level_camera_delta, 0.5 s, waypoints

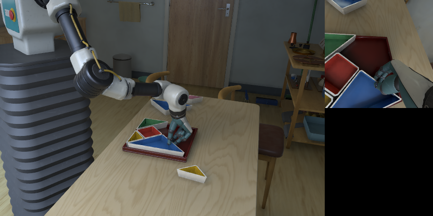R 59 632 1084, -39 91 -14, 74 40 54, 0, tips 15 39 124, 24 53 125, 6 52 124, -10 43 56, -22 42 51. Base. Camera 1413, 1 41 91, 100 -3 0

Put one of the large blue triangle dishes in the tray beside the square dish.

R498502499504502494511t500492500i501509500m500509500r500499502l501499502 B500500500
